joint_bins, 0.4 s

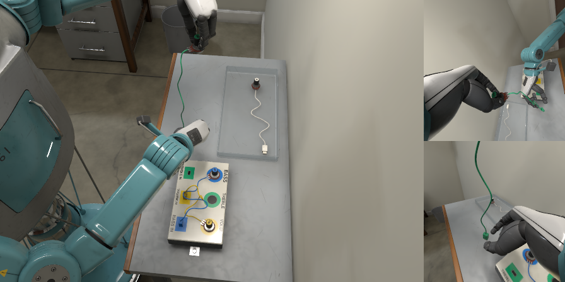R joints 59 -1 -67 77 64 -54 32, 415 202 108, -44 42 -80, 72 70 -3, 12, tips 15 27 124, 15 66 126, 6 43 74. L joints 80 54 -32 112 88 -99 12, 447 251 370, 0 0 -100, -78 63 0, 3, tips 16 -33 124, 16 -58 125, 7 -45 63. Torso joints 344. Base. Camera 605 -290 839, -13 55 -83, 97 23 0

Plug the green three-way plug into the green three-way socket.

132 127 114 128 122 143 141 21 128 131 128 128 124 128 128 128 128 128 128 128 128 128 128 128 0 128 128 128 128 128 128 128 128 128 128 128 128 128
